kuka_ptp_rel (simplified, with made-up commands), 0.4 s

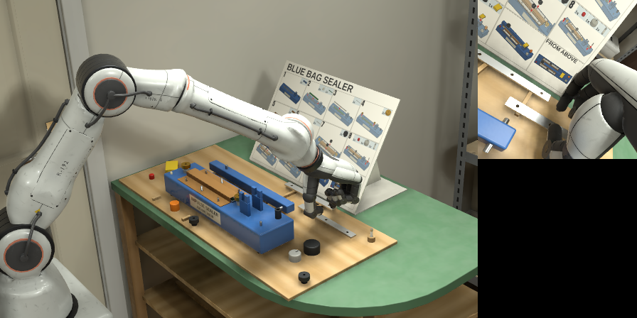R joints 18 29 92 25 30 -51, 746 -142 38, 2 5 -100, 100 2 2, 13, tips 24 43 154, 25 91 157, 9 62 105, -14 57 94, -30 55 84. Torso joints 457. Base. Camera -321 -1293 960, 52 73 -44, 80 -60 -5

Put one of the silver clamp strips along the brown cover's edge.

PTP_REL {A1 0.38, A2 1.29, A3 0.97, A4 5.16, A5 -1.55, A6 -5.62}
GRIP(12.2)
